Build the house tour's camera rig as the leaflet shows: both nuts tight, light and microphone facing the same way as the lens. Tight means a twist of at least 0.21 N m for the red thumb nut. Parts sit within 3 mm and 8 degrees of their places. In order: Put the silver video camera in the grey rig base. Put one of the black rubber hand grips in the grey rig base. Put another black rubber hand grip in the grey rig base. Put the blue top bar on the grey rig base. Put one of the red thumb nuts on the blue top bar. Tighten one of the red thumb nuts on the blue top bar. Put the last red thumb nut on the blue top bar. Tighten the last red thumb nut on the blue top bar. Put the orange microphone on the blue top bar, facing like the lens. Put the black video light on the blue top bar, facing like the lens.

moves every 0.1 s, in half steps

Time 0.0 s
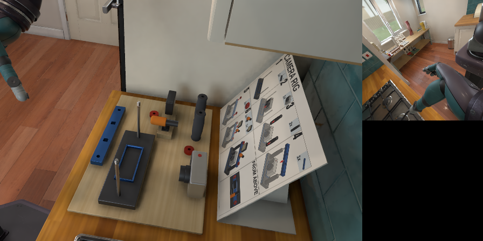C542 R433574332528561425404509472096t515488623i521606624m504606625r487607622l472604602e381485368

R497500499
hold
Ri501500500r500489501l500498501
Ri502500500m501500500r500458494l502476507
Ri502500500m502500500r502437467l506446496
Rm502500500r503449447l507439468
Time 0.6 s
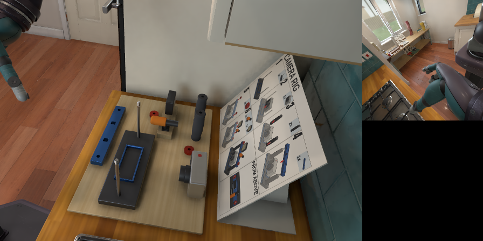C542 R433574332528561425404509472096t515488623i523605624m505606625r488562613l474577609e381485368

R496498498r502477457l505461455
Rl501489465
Rr500500496l500500486
Rr500500498l501500496
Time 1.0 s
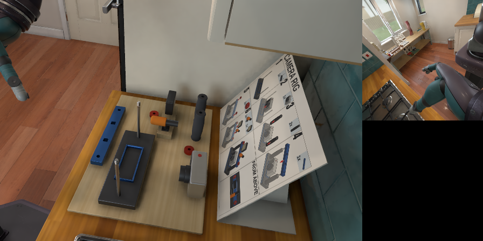C542 R433574332528561425404509472096t515488623i523606624m506606625r490539571l478538563e381485368

R497500499r500500498l501500498
R497506499503504498500r500500498l501500498
R496514505507510495500r500500498
R496526508510518490500r500500498l500500499
R495538513515526487500l500501499
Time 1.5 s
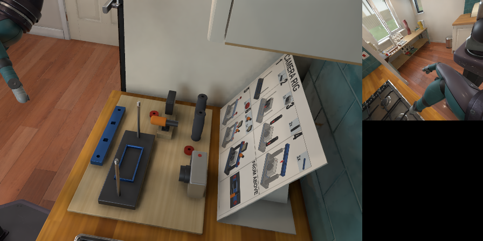C542 R433576332526562426404511476096t515488623i523606624m506606625r490539568l479538561e382486367

R495550521520536484500r500501499e531510503
R496560529522546480500r500501499l500501499e538512505
R499570540526556477500e546516507
R505576550526564475500e552520505
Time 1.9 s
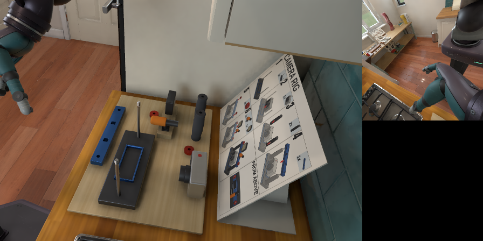C542 R432585336516568428403522499096t515488623i523606624m506606625r490540566l479539560e387487368

R511582558528574471500e558522503
R521586566526584467500e562526506
R532586575525596466500e566530508
R549586581523604467500e570536510
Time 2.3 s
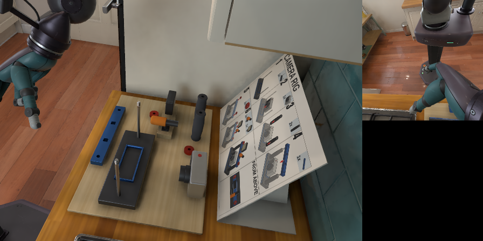C542 R434598346499576435416534541096t515488623i523606624m506606625r490540566l479539559e397491369

R565584584520612466500e572542513
R583582581517618469500e572546516
R601578576514622468500e571550519
R618572569513626469500e571552521
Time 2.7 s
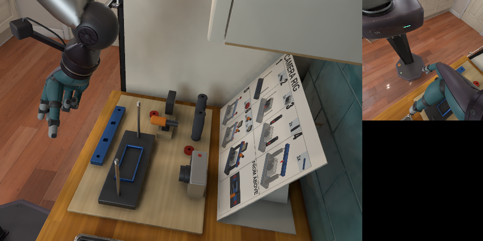C542 R444611360477583450461539583096t515488623i523606624m506606625r490540566l479539559e408498371

R636566559511628470500e570554524
R650560547512628472500e569558525
R659554533511628473500e565562528
R665546520512624475500e561564528
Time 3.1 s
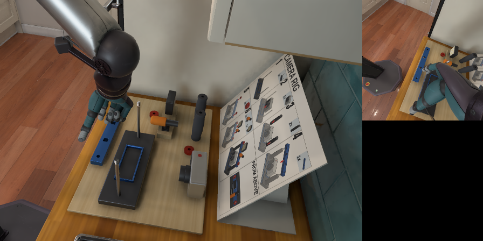C542 R462620369464589472518536591096t515488623i523606624m506606625r490540566l479539559e418506375

R667538509512620475500e557564529
R665528495515614475500e552564530
R659520487516606474500e548562530
R652512480516598474500e542562529
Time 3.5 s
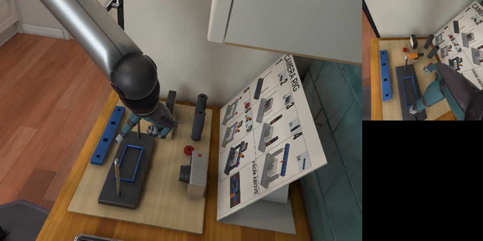C542 R491627371467594504577524559096t515488623i523606624m506606625r490540566l479539559e427516380

R639506476517590476500e537558528
R625500474517580476500e531554527
R611496474517570479500e527550525
R596492477515560480500e523546523
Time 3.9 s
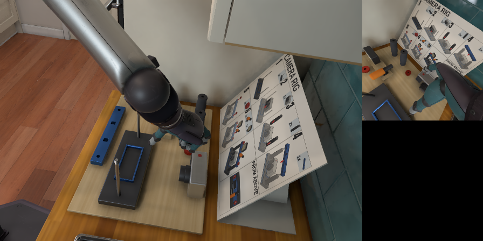C542 R512628369484596523597511521096t515488623i523606624m506606625r490540566l479539559e432525384

R580490479515550483500e518540519
R565490484514542485500e514532517
R547490487511532488500e511524512
R532492490508522490500e508518509
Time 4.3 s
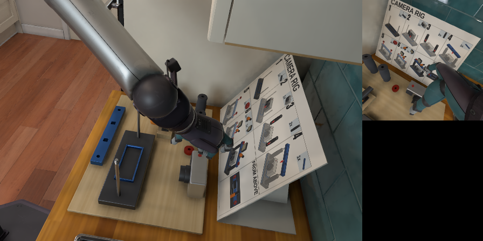C542 R524627367499595532600503497096t515488623i523606624m506606625r490540566l479539559e434530387

R517494493
R507496495502506496500
hold
hold
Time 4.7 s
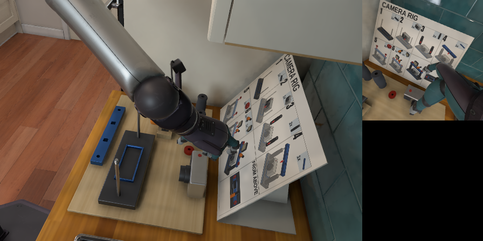C542 R527626366503594534600500492096t515488623i523606624m506606625r490540566l479539559e435531387

hold
R497498499
Rt500501500i500499500m500499500
R496516498t500512501i500485501m500488500
R494544499
R492570498500502500500t500514501i501487500m500488500
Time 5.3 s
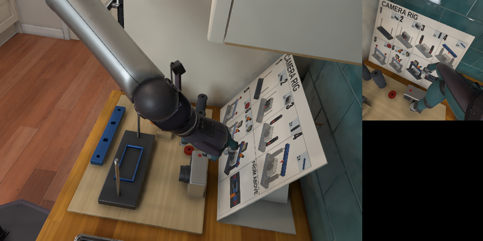C542 R527628366503594534600500492082t515497624i523593625m506597625r490540566l479539559e435532387

R492584498t500511500m500488500
R491580501t500505500i500495500m500494500e521548495
R492572503t500505500i500496500m500495500
R493552505t500505500
